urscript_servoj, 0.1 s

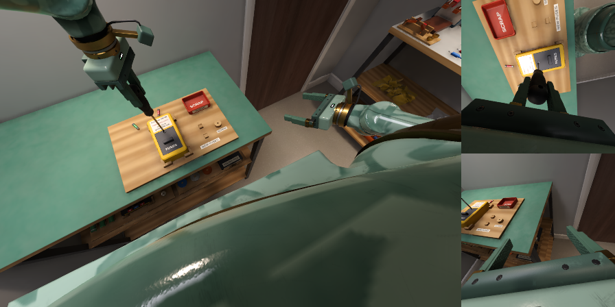R joints -66 56 38 129 120 -9 117, 350 -390 119, 82 35 -44, 40 -91 2, 110. L joints 126 12 -125 88 145 -79 149, 502 61 227, -1 0 -100, -92 39 1, 32. Torso joints 322. Camera 125 -26 535, 37 -18 -91, -44 -90 0
servoj([-1.1570, 0.9823, 0.6652, 2.2441, 2.0929, -0.1555, 2.0455]) # right
rq_move(0) # right
servoj([2.2063, 0.2069, -2.1794, 1.5318, 2.5256, -1.3751, 2.6077]) # left
rq_move(181) # left
set_torso([0.322])

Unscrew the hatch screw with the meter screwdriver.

servoj([-1.1590, 0.9859, 0.6658, 2.2441, 2.0918, -0.1519, 2.0466]) # right
servoj([2.2420, 0.1818, -2.2417, 1.5365, 2.5641, -1.3154, 2.8353]) # left
rq_move(202) # left
